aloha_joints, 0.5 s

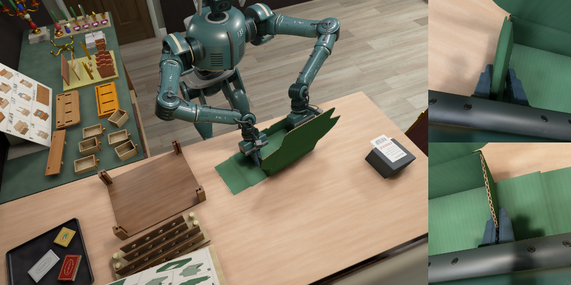R joints 96 31 -111 99 59 -61 79, 562 -118 24, 53 1 -85, 3 -100 0, 2. L joints 103 29 -116 98 72 -60 79, 553 120 40, 44 0 -90, 3 -100 1, 24. Torso joints 321. Base. Camera 973 -509 968, -52 24 -82, 49 87 -5
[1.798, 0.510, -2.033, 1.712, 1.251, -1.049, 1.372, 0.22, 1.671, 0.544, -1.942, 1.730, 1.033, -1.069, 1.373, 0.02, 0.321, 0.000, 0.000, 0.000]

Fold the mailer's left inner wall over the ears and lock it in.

[1.810, 0.532, -2.040, 1.730, 1.209, -1.052, 1.385, 0.00, 1.655, 0.532, -1.958, 1.724, 1.001, -1.072, 1.397, 0.00, 0.320, 0.000, 0.000, 0.000]
